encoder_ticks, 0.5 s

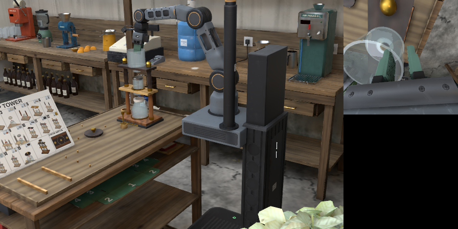R joints -3 19 78 5 74 159, 565 37 397, 17 9 -98, 38 -92 -1, 25. Torso joints 575. Base. Camera -890 1695 833, 56 -75 -34, -81 -59 -4
2019,2261,2932,2101,2885,3859,25,575,0,0,2048

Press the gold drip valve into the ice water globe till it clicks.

2019,2261,2920,2101,2897,3860,34,575,0,0,2048
